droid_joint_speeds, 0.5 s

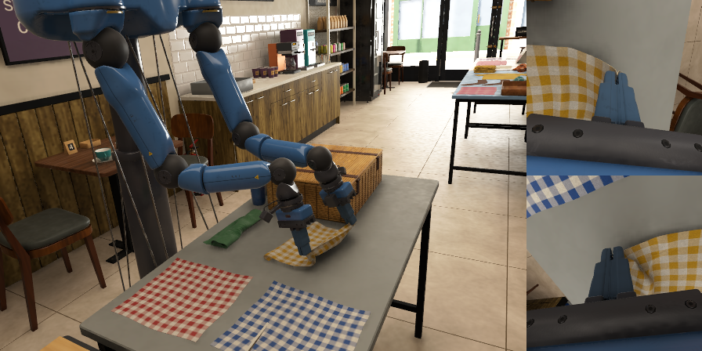R joints -16 15 81 -8 -82 -60, 576 -102 875, 28 -7 -96, -93 23 -29, 2. L joints -15 21 70 -15 -72 -84, 631 123 870, 38 15 -91, 91 -22 34, 2. Torso joints 764. Base. Camera 993 -974 1451, -49 80 -34, 87 49 -7

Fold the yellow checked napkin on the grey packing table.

[0.10, 0.23, -0.47, 0.07, 0.21, -0.12, 1.00, -0.03, 0.20, -0.47, -0.14, 0.31, 0.22, 0.94, 0.000, 0.000, 0.000, 0.000]
